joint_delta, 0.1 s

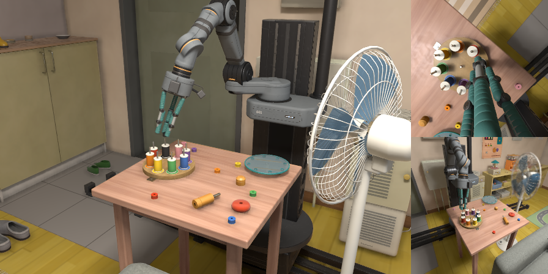R joints 62 -60 23 101 -30 47 5, 570 -216 115, 27 -21 -94, -16 -97 17, 24. Torso joints 627. Base. Camera 1534 492 550, -81 -46 -36, -49 87 0

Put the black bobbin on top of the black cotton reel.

R500500502500500497501496
